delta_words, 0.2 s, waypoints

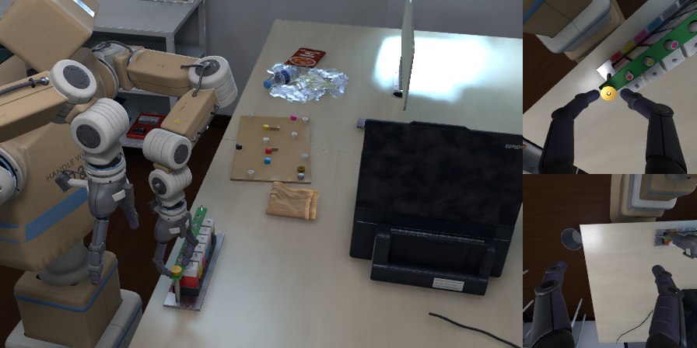R -232 709 852, 0 100 0, 24 0 97, 126, tips 0 -74 146, 0 74 147. L -172 975 1112, 0 100 0, 72 0 70, 31, tips 0 24 146, 0 -23 147. Base. Camera 1094, 1 55 84, 100 -2 0

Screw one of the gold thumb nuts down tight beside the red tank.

R right 0t500500500i500500500 L right 0 ccw 30 open 1t500501500i500500500 B500500500
